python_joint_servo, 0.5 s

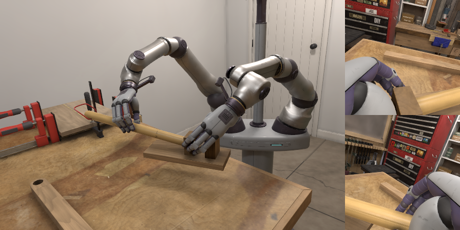R joints 19 21 73 30 32 -37, 615 -442 164, 36 31 -88, 93 -13 34, 22, tips 16 33 136, 24 73 138, 5 71 136, -13 67 133. L joints -36 63 40 7 36 31, 653 -236 139, -13 -70 -70, -98 18 0, 47, tips 17 -21 137, 25 -84 138, 5 -84 138, -15 -81 134. Camera 1360 -89 488, -90 -26 -34, -24 97 -8
right.servo_j([0.340, 0.368, 1.279, 0.531, 0.564, -0.645])
right.gripper.move(0.022)
right.move_thumb(0.016, 0.033, 0.136)
right.move_index(0.024, 0.073, 0.138)
right.move_middle(0.005, 0.071, 0.136)
right.move_ring(-0.013, 0.067, 0.133)
left.servo_j([-0.621, 1.105, 0.696, 0.115, 0.636, 0.545])
left.gripper.move(0.047)
left.move_thumb(0.017, -0.021, 0.137)
left.move_index(0.025, -0.084, 0.138)
left.move_middle(0.005, -0.084, 0.138)
left.move_ring(-0.015, -0.081, 0.134)

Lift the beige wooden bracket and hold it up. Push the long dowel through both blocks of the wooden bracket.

right.servo_j([0.343, 0.369, 1.277, 0.539, 0.567, -0.648])
right.gripper.move(0.007)
right.move_thumb(0.020, 0.060, 0.125)
right.move_index(0.022, 0.052, 0.131)
right.move_middle(0.005, 0.063, 0.133)
right.move_ring(-0.013, 0.065, 0.132)
left.servo_j([-0.624, 1.110, 0.696, 0.114, 0.630, 0.547])
left.gripper.move(0.032)
left.move_thumb(0.020, -0.042, 0.133)
left.move_index(0.024, -0.072, 0.136)
left.move_middle(0.005, -0.077, 0.136)
left.move_ring(-0.015, -0.079, 0.133)
